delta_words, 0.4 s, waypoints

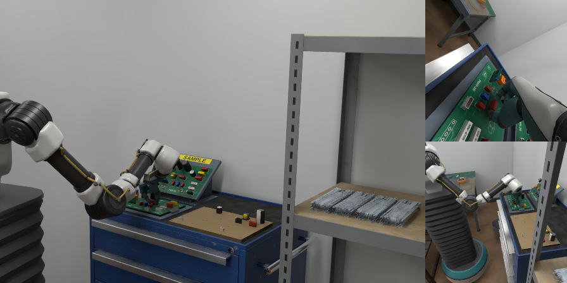R -210 569 1904, 15 94 31, -83 -5 56, 12, tips 16 28 124, 15 66 125, 6 44 64, -10 42 57, -22 42 52. Base. Camera 590, 0 18 98, 100 -3 0

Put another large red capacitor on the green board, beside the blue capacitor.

R right 1 up 9 open 12t500491500i500509500m500499506r500500504l501498503 B500500500
